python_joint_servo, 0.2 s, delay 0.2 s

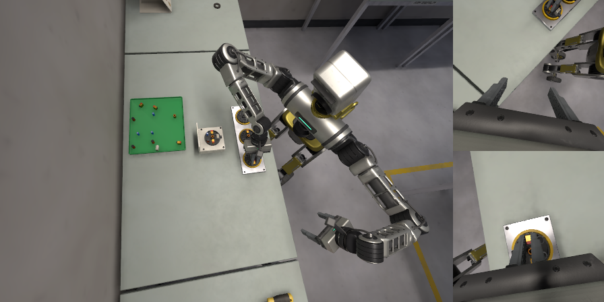R joints 123 32 -115 131 -89 47 40, 342 -21 48, 22 36 -90, 85 -52 0, 11. L joints 122 74 -96 100 -55 99 -55, 379 306 178, 0 -42 -91, -100 -1 0, 84. Torso joints 297. Base. Camera 700 61 953, -29 -21 -93, -77 63 10
right.servo_j([2.154, 0.563, -2.008, 2.288, -1.547, 0.826, 0.694])
right.gripper.move(0.011)
left.servo_j([2.129, 1.292, -1.680, 1.753, -0.952, 1.729, -0.961])
left.gripper.move(0.084)
torso.move(0.297)
base.move(0.000, 0.000, 0.000)

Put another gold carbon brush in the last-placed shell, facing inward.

right.servo_j([2.140, 0.557, -2.020, 2.290, -1.573, 0.818, 0.708])
right.gripper.move(0.000)
left.servo_j([2.129, 1.291, -1.679, 1.751, -0.952, 1.730, -0.961])
